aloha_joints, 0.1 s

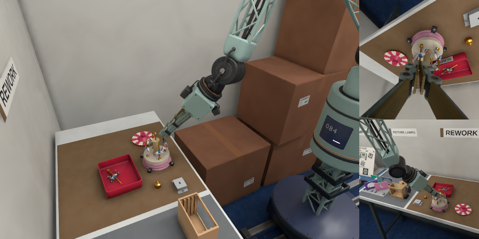R joints 6 44 117 -125 23 154, 875 -193 135, 49 -37 -79, 61 79 0, 2. Torso joints 160. Camera 1135 501 668, -35 -76 -54, -91 42 0
[0.099, 0.759, 2.036, -2.186, 0.406, 2.682, 0.01, 0.160]

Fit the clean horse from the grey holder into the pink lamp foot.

[0.099, 0.766, 2.037, -2.201, 0.410, 2.698, 0.00, 0.160]
